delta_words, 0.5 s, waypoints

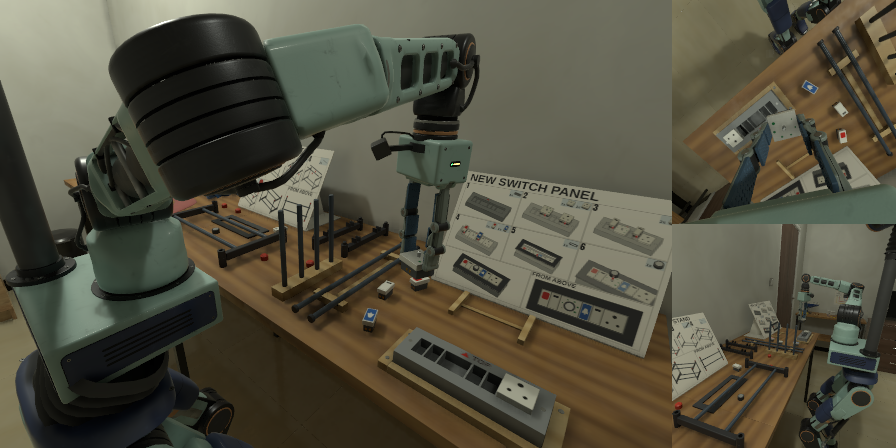R 141 236 489, -2 100 0, -43 -1 90, 45. Base. Camera 445, 0 36 93, 100 -1 0

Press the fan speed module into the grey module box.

R right 35 down 44 near 44 ccw 17 close 11 B500500500
